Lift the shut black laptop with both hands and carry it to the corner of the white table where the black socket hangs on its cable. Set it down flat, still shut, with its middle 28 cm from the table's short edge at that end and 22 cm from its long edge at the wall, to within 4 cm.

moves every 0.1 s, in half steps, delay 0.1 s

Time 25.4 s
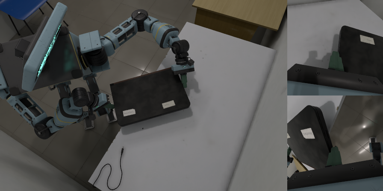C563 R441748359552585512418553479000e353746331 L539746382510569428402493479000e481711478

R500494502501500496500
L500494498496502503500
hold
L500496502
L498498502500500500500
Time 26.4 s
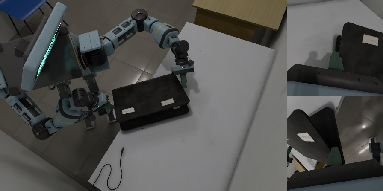C563 R441749359551585512418553479000e352745329 L539746382511568428402493479000e481711478

R508520497e490496488 L499528492
R506518497e490496490 L499528492
R506518499e490498492 L497528494
R506516501e493500495 L497526496
R506514501e496506499 L497524496
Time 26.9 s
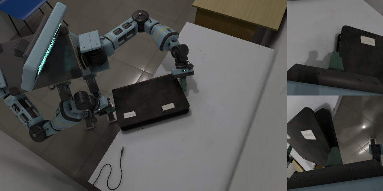C563 R441754357551585512418553479000e349744326 L540752380511568427403493479000e481712477

R506510501 L496520499
R506508501 L496518499
R505508503 L496518499
R505506503 L496516499
R505506503 L496514499
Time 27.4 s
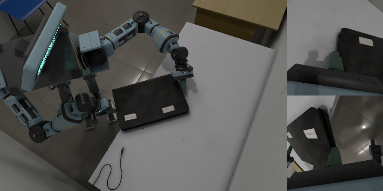C563 R441758357551585512417553479000e348745325 L540757380511568427403493479000e482713477

R505504503 L496514499
R505506503 L496514501
R505504503 L498514500
R498504502 L502512502
R492506501501500496500 L509506504501502504500
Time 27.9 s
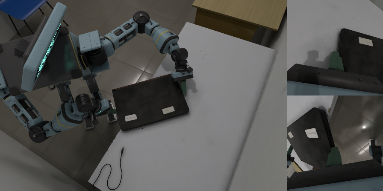C563 R442759357552585512418553479000e348746326 L540759380511568427403493479000e482714477

R488508502503500493500 L511502506499504504500
R488508502504498491500 L509500504497504505500
R494510501504498491500 L505500505497504505500
R498508502503498491500 L501500504497502505500
hold
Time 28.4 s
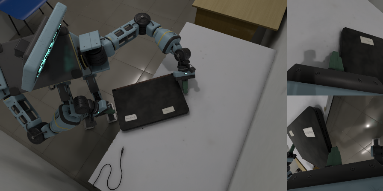C563 R439761357557581515421559480000e343751325 L542760381506567426402489482000e483716475

hold
hold
Re498486488
Re495462472
Re493448463
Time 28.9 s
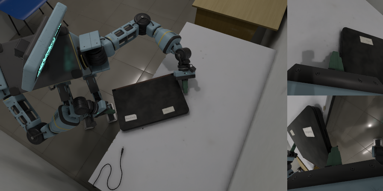C563 R439762357558580515423560480000e341751324 L542760381505567426402488482000e483716475

R502498498e493442463
Re494440465
Re496436468
Re497436472
Re498432476
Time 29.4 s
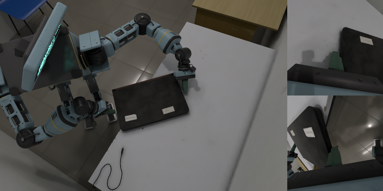C563 R439762357558580515423560480000e340735315 L542760381505567426402488482000e483716475

Re499444484
hold
hold
R500500500
hold
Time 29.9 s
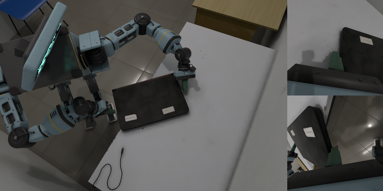C563 R439762357558580515423560480000e340724311 L542760381505567426402488482000e483716475

hold
R502500500 L498502500
R505506503 L489506498
R509504506498500502500 L484504493500502498500
R511500506 L484500491
R513498504 L483500495500500500500
R513500502 L476500492
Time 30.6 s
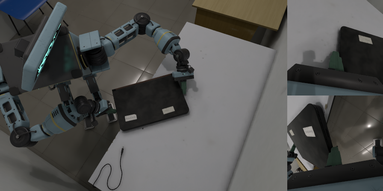C563 R441762358557581515422559480000e342724313 L540761381506567426402489483000e482716476

R517500503 L472502491
R519500505 L468502490
R521500502501500496500
L465504488
L463504488
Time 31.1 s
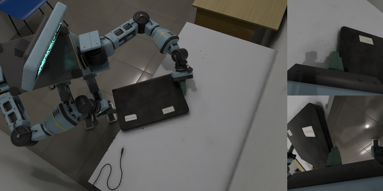C563 R441763358555582515421557479000e343723313 L539761381509566426402492480000e481714477

hold
hold
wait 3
R523496504 L463500488
R523492504 L463496488
R523484504 L465490486
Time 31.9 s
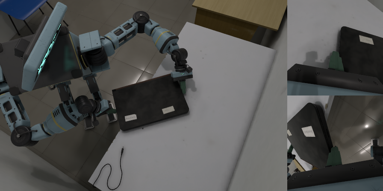C563 R441763358554583515420556478000e343723313 L539760381510566426402492480000e481714478

R523476504 L467484484
R526468508 L468476481
R524458512 L469468483
R526452508 L470464479
R529448503 L471460475
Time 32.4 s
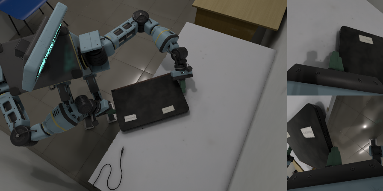C563 R441760357552584514418554479000e344721313 L539757381510567427402492480000e481713478

R530446497 L474456468
R530444495 L474454466e512498488
R529444491 L473456464
R529448491e504482501 L473458464
R529454493 L474464466
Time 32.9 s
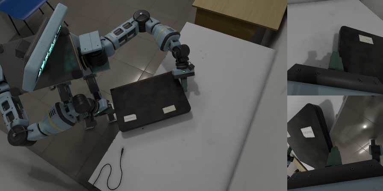C563 R442751353552584514418554478000e344717312 L540748377509568427402492480000e483710476

R528462499 L472470470
R525472506 L471480477
hold
hold
hold
R525482506503502485500 L471492477
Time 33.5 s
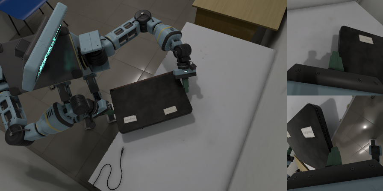C563 R443746350552584514419554479000e344713312 L541743374509567427402492480000e485708473

R530482495503506485500 L473492464
R532484484504510487500 L477490451
R535482478503512485500 L481490442497508507500e527504467
R539482467503516485500 L486490431e536506453
R540482454501520486500 L487490419497508509500e539500444
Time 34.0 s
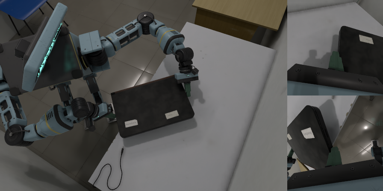C563 R445746343554584510417554485000e343713311 L543744366509568427402492481000e489708469

R543482445501522484500 L491488406497510507500e542492431
R544484439503524483500 L490492400497510507500e543498423
R545480435503526481500 L493486396
R546480437501526482500 L493486396495508507500
R546486439501526482500 L492494398495510507500
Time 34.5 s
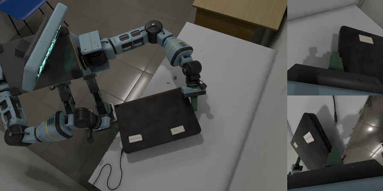C563 R450746324557582497418557504000e343713311 L549744345507568427402492483000e500708451

R546492439498524480500 L493500396
R546504441498522478500 L493508396497510507500
R545510443498522478500 L492516398
R542514452498520480500 L489520406
R542514462496516480500 L485520417495508507500
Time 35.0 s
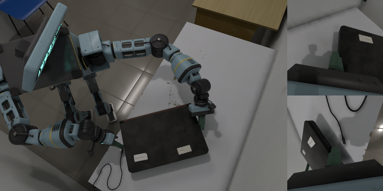C563 R457751303559578480425563522000e346716313 L556749321505568427401491486000e506708426

R538510475496510480500 L482514432e501502427
R534504486496506480500 L478510443
R532496496497502482500 L475500454497506505500
R529492505499500486500 L474498466
R529492513 L471498475
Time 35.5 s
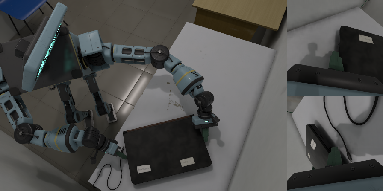C563 R460758293561574471432567529000e348720316 L559756310504568427401491487000e506710409

R526496518 L468502479
R524496520 L468502481
R524492520 L468500481
R524492522 L469498483
R524492522 L469496483
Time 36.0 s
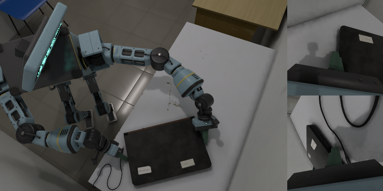C563 R460762292561574470433567530000e349722316 L559760309504568427401491487000e506711407

R526492520 L469496483
R526496520 L469498483
R526498520 L469500483
R526500520
L469502483
hold
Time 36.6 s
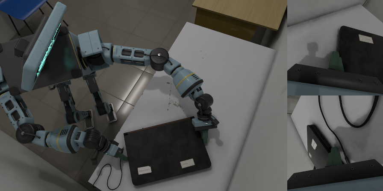C563 R460762292562573470434569530000e349723316 L559761309504568426401491486000e506712407

hold
R526500520501494492500 L481502485
L496502489
L509502492
R524500520 L522500496
R516502520 L529494503
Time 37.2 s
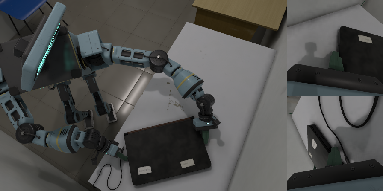C563 R460762292563572470434569529000e349723317 L560761309501567426401489489000e505713403

R504500513e493500493 L525482506
R496488511 L511456506504500499500
R488476510 L496440509510498498500
R480468504 L472446513510498498500
R474470501 L450464515510498500500
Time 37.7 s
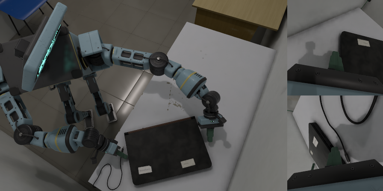C563 R459759294565570472436571528000e346722314 L564753310501569428401489489000e505710400

R472468503498498500500 L439476521510498500519
R454456502496498503500 L423484524510498498500
R435446502494496503516 L409492527510498498535
R420450498489494506500e427462464 L399496528510498500500
R411458494485492509534e421462468 L396498531512498500526
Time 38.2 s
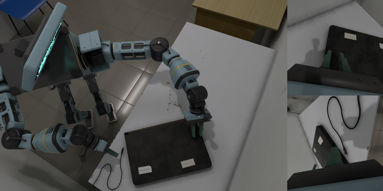C563 R448749295565570471434571525002e335718308 L545746316504576435401492485032e507706420

R406464488484492511500 L396500531512498500500
R404470487482490513525 L395498529510498500525
R404472487482490513500 L395498529511500502500
R404472487482490513524e417468489 L396498531513500502524
R404472487482490513500e413466493 L396498531512498500500
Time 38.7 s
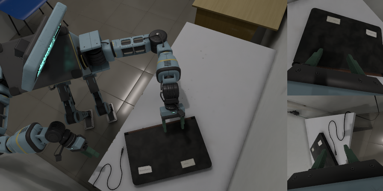C563 R423739292561571465426567508055e313710301 L518746324506582443402495482077e506706432

R404472487482490513524e414468499 L396498531512498500519
R412474487484490511500e421474504 L396502533514498499500
R500502498500500500522 L507500495500500500500
hold
R500504498
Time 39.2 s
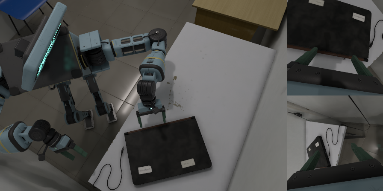C563 R409735291558571461422563498107e301705300 L498745330508585449402498480110e505706434

hold
R500500498 L500500498
hold
Re504526499
Re508556501
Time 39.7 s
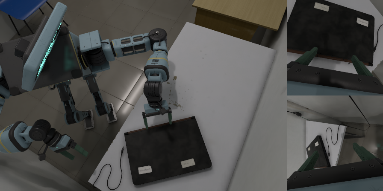C563 R409735291558571461422562498110e301705300 L502746329507585448402497481110e505706434

Re513574504
hold
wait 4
R502502502
R505502507
R508504513
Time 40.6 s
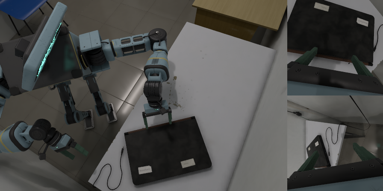C563 R410735292558571461422562498110e302708300 L502745329507585448402497481110e505707434

R506502511
hold
hold
hold
R502500500
R502500502
